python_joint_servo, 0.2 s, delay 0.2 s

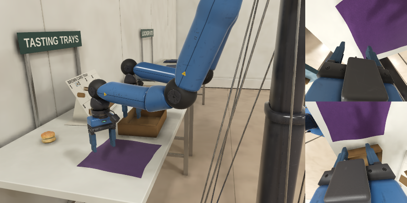R joints -13 11 91 0 -103 -77, 492 -121 147, -1 0 -100, 100 0 -1, 56. L joints -12 15 78 0 -93 -26, 518 119 103, 0 0 -100, -62 -78 0, 67. Torso joints 843. Base. Camera 76 893 531, 28 -92 -28, -96 -29 -2
right.servo_j([-0.224, 0.194, 1.595, 0.003, -1.795, -1.346])
right.gripper.move(0.056)
left.servo_j([-0.217, 0.260, 1.365, -0.003, -1.623, -0.457])
left.gripper.move(0.067)
torso.move(0.843)
base.move(0.000, 0.000, 0.000)

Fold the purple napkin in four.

right.servo_j([-0.229, 0.193, 1.474, 0.004, -1.672, -1.334])
right.gripper.move(0.057)
left.servo_j([-0.239, 0.245, 1.310, -0.002, -1.554, -0.739])
left.gripper.move(0.056)
